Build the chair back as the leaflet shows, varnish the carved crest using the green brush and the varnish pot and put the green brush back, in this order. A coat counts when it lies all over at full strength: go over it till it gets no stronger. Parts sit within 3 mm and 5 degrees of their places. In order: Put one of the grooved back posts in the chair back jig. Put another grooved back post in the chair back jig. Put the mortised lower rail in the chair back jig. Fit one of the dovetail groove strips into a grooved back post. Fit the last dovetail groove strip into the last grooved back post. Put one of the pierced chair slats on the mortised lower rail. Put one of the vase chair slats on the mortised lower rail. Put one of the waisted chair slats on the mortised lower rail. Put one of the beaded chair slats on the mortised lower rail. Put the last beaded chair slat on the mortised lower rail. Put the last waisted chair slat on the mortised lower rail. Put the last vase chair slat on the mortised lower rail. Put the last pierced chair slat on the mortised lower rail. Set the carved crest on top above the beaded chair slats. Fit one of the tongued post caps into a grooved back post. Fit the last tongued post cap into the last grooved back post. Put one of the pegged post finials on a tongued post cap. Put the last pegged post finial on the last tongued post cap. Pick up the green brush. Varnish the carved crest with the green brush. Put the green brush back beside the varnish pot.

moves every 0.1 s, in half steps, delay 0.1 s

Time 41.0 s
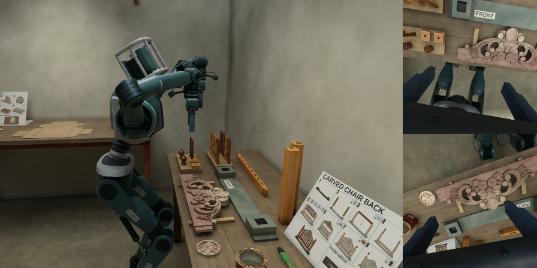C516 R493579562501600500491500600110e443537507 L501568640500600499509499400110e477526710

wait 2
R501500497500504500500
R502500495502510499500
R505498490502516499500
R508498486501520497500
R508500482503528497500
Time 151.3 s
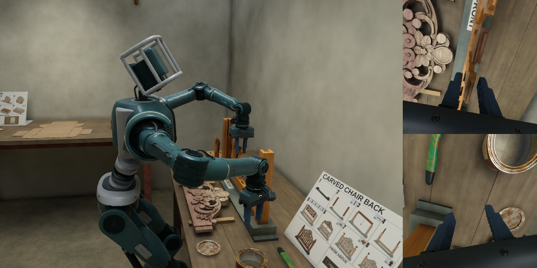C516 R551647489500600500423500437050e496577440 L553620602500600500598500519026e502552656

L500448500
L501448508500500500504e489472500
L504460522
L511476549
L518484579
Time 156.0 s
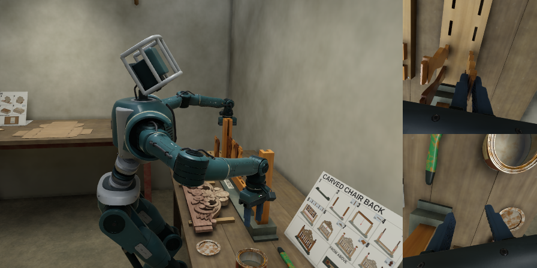C516 R551647489501600500423500437050e497576440 L545632717500600501598500518009e477569687

L474416482
L465406464
L466408445
L482420426e470464505
L506432410e493464492
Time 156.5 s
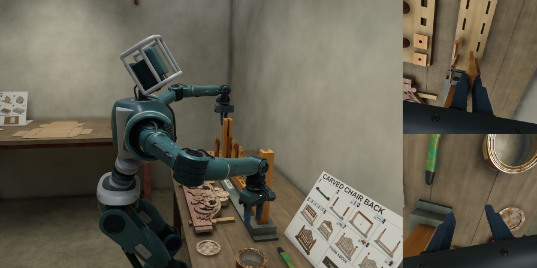C516 R551647489501600500423500437050e497576440 L538609707501600501598499518009e466560691

L530446400
L547456394
L557466392
L561476392
L561484392
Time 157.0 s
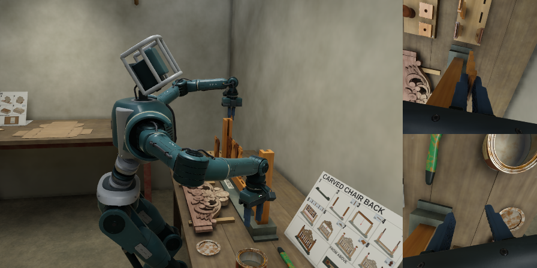C516 R551647489501600500423500437050e497576440 L549596680500600501598500518009e473552685

L559488393e562480444
L558492389499500498500e562484439
L553498387e559488436
L545506384
L538508382
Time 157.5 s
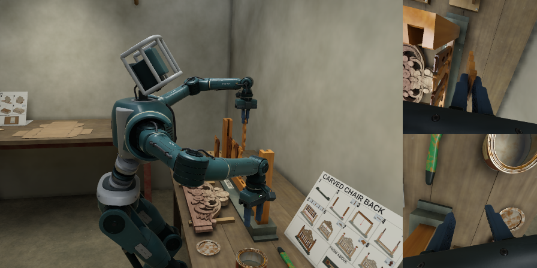C516 R551647489501600500423500437050e497576440 L565594650500600500598500518009e491548669

L531512381
L521518378
L508524379
L498526379
L482530382e520498452
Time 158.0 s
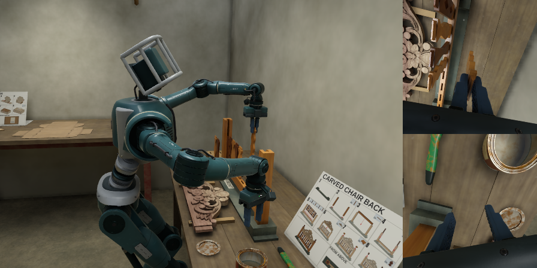C516 R551647489501600500423500437050e497576440 L571599617500600500598500518009e503548652

L463534388
L449536402497498499500
L438536419
L444532445498500501500
L462528468
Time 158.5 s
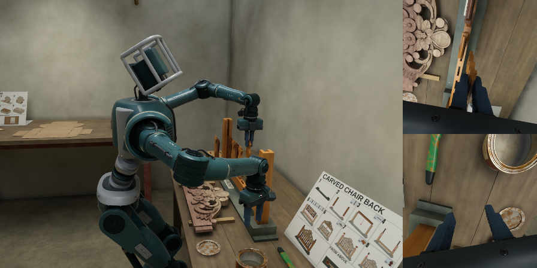C516 R551647489501600500423500437050e496576440 L559609590501600500598499519009e506548644

L482520486
hold
hold
hold
L499506503
L500514504
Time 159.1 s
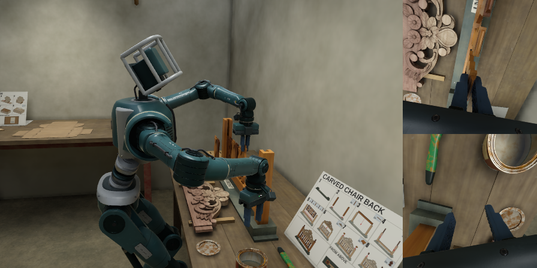C516 R551647489501600500423500437050e496576440 L555612587500600499598500519009e506549644

L500524504
L501528502
L500528500
L500524500
L500516500
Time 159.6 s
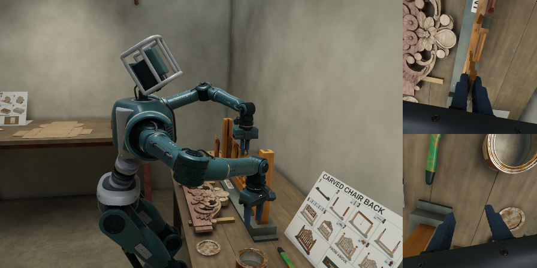C516 R551647489501600500423500437050e496576440 L555618588500600499598500519009e507552644

hold
hold
L500504500500500500517
hold
hold
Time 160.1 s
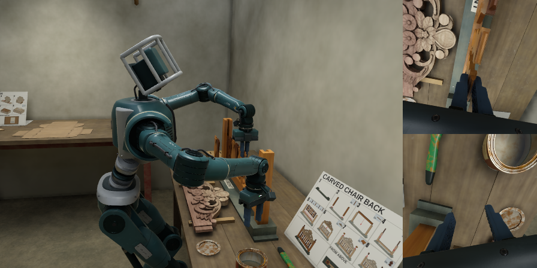C516 R551647489501600500423501437050e496576440 L555620588501600500598499519011e507552644

hold
hold
hold
L500492500
L500476500
L500460500500500500504
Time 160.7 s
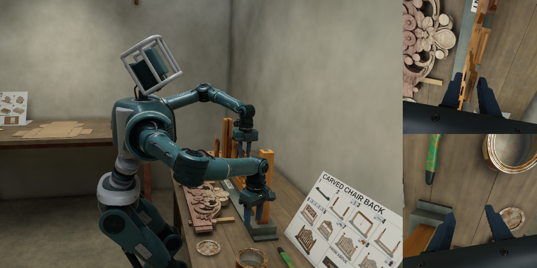C516 R551647489500600500423500437050e496576440 L555620588501600500598500518026e507552644

L500448500
L495448510
L487462527e480474525
L472478554
L457486581
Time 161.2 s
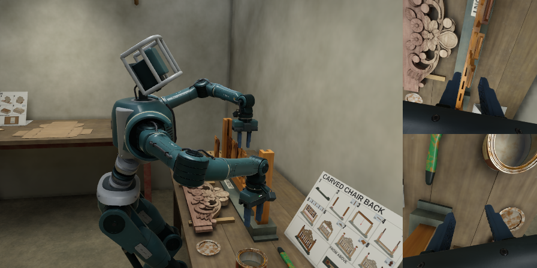C516 R551647489501600500423500437050e496576440 L554608590501600499598499519030e504547647

L447490600
L442494609
L440498609e424502592
L440498611e418508586
L443500612e413516579
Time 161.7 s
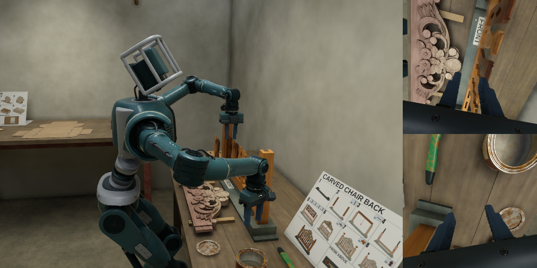C516 R551647489500600500423501437050e496576440 L540605616501600499598499518030e488545671

L445502618
L454500619
L459500621
L469502624
L477506627e428532530
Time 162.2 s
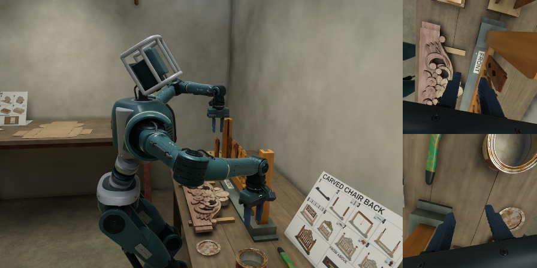C516 R551647489500600500423500437050e496576440 L525605648501600499598499518030e463553690

L490510628
L505514627
L519528619503502501500
L535546611
L541562589
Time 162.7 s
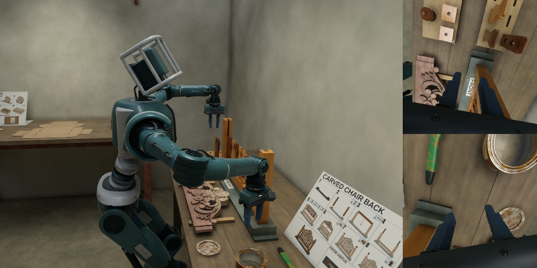C516 R551647489501600500423501437050e496576440 L523609681501600499598499518030e450561695

L537576563
L527572537e528510495
L515554518e520504496
L506532504
hold
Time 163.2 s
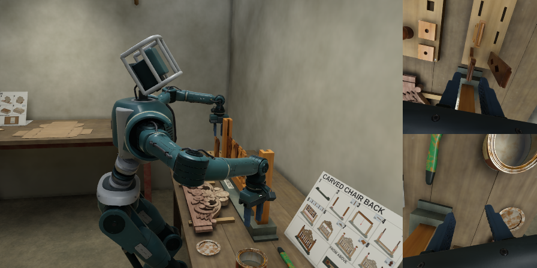C516 R551647489501600500423500437050e496576440 L531626696500600500598500518030e456564695

L500504500
hold
hold
L500510500
L501520502
L501534502
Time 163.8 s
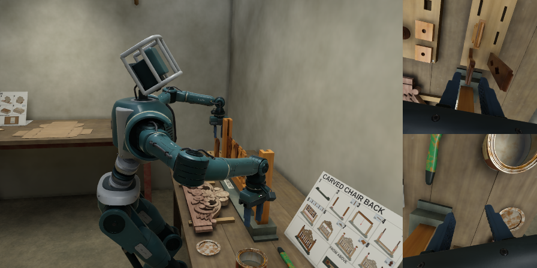C516 R551647489501600500423500437050e497576440 L531629696501600500598499518030e456565695

L501542502
L501538502
L501526502500500500470
L502512499
hold
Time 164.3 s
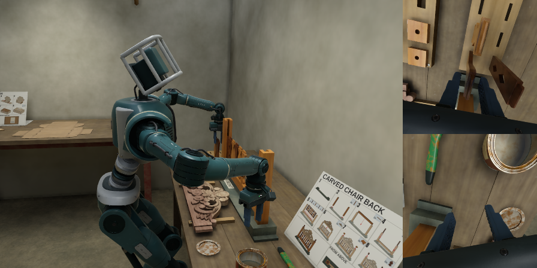C516 R551647489501600500423500437050e497576440 L531638697500600500598500518030e458567695

L500500500
hold
hold
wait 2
L500498500
L500486500
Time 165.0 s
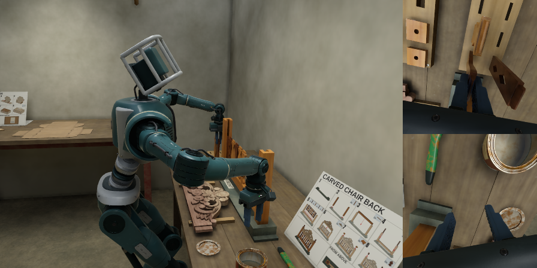C516 R551647489501600500423500437050e497576440 L531638697501600500598499518009e458567695

L500470500
L500454500
L499440496
L492424486
L485412472e483474500
